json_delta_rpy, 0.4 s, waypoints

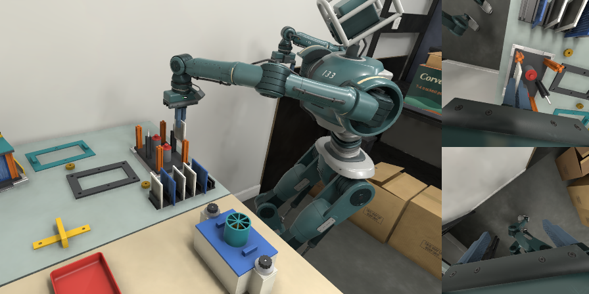R 102 -469 217, 0 0 -100, -98 -18 0, 110. L 600 26 160, 0 -1 -100, 86 51 -1, 4. Base. Camera 610 972 613, -15 -86 -49, -99 11 11

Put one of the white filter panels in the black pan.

{"right": {"position": {"x": -0.1, "y": 0.0, "z": 0.0}}, "left": {"position": {"x": -0.5, "y": 0.0, "z": -47.9}, "grip": 0.00}, "base": {"forward": 0.1, "left": 0.0, "turn_left": 0.0}}
